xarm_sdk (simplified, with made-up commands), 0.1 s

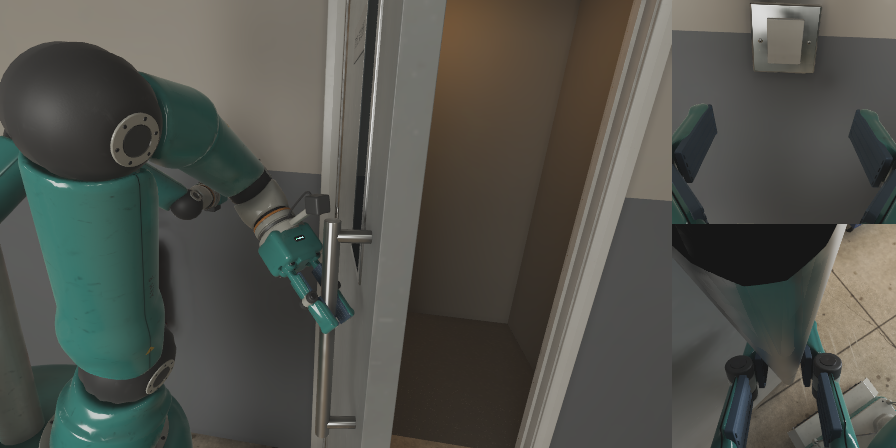R 126 -453 1141, -40 -66 -64, -86 52 0, 21. L 695 -50 1175, 100 1 1, 1 -100 0, 96. Camera -288 -503 1400, 94 12 -30, 15 -99 5
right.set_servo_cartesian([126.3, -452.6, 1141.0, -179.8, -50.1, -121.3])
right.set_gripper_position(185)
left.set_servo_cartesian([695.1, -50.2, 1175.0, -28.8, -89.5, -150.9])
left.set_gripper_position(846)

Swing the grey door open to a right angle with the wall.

right.set_servo_cartesian([124.6, -410.2, 1140.9, -179.8, -50.1, -127.3])
right.set_gripper_position(0)
left.set_servo_cartesian([696.2, -49.4, 1174.1, -30.2, -89.6, -149.6])
